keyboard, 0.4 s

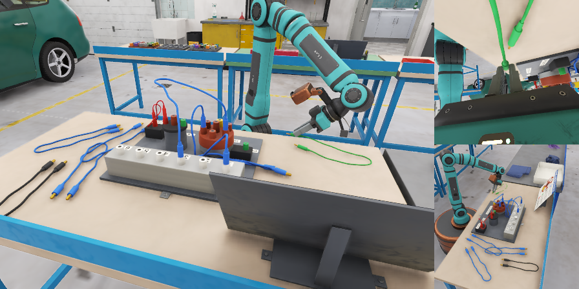R 297 441 853, -67 69 28, -37 1 -93, 11. Base. Camera 485, 0 50 87, 100 0 0

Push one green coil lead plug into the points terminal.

> a52 r33 w39 k1 q23 l11 x11
